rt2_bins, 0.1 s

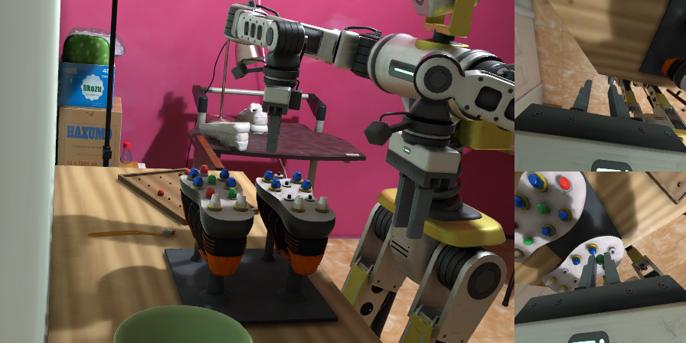R 344 -73 1040, -1 0 -100, -49 -87 1, 15. L 330 359 1047, 0 0 -100, -14 -99 0, 30. Base. Camera 892 1043 1350, -41 -87 -28, -91 39 12

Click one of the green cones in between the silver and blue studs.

0 130 149 127 129 128 144 254 128 128 128 128 128 128 184 128 128 128
